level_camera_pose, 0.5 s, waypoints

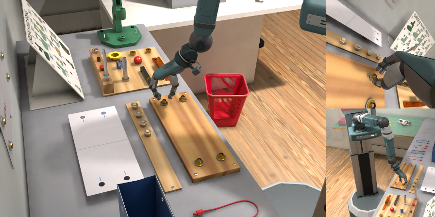R 3 775 1139, -1 100 0, -100 0 9, 23, tips 15 28 124, 24 66 125, 6 66 125. Base. Camera 811, 0 59 81, 100 0 0
R501694535499600500400500509023t500500500i500500500m500500500 B500500500

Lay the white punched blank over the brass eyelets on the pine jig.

R498684527500596473408510539016t500504500i499497500m500497500
